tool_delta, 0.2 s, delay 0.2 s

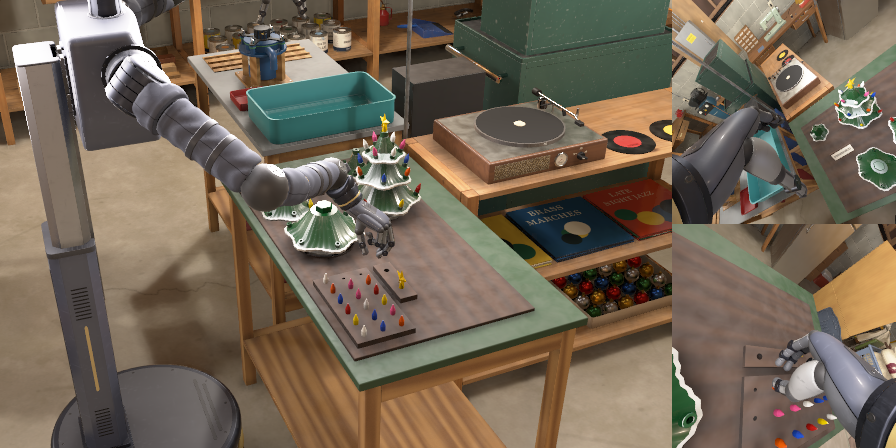R 81 1144 1772, -4 99 -10, 99 3 -13, 17, tips 15 31 125, 24 63 125, 6 63 125, -10 40 66, -22 39 59. L -146 729 2263, 0 100 0, -94 0 -35, 96, tips 15 12 123, 21 -106 124, 4 -106 125, -13 -107 122, -28 -104 102. Base. Camera 2037, 0 52 86, 100 1 0

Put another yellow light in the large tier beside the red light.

R411531526497510491501t500500500i500500500m500500500r500500500l501500500 L500500500 B500500500
